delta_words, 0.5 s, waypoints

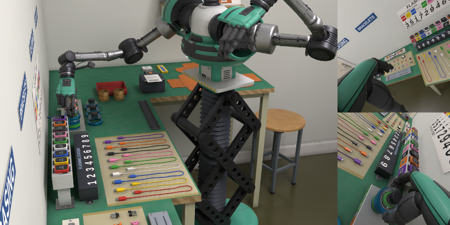R -398 728 1709, 0 100 1, 12 1 -99, 59, tips 15 10 125, 24 84 126, 6 84 125, -10 40 66, -22 39 60. L 206 355 1293, 0 100 0, 88 0 48, 96, tips 15 12 123, 21 -106 124, 4 -106 125, -13 -107 122, -28 -104 102. Base. Camera 1634, 0 39 92, 100 0 0

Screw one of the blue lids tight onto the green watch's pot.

R right 0 cw 12 close 20t500511499i500493499m500492499r500500499l500500499 L right 1 B500500500
